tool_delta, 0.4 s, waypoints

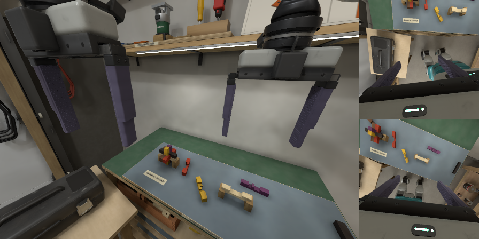R 176 137 234, 0 100 0, 95 0 -31, 128. L -149 104 192, 0 100 0, 95 0 -31, 128. Base. Head 18 23. Camera 480, 0 39 92, 100 0 0

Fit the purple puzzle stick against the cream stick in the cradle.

R499500500 L499500500500500500500 B569494407
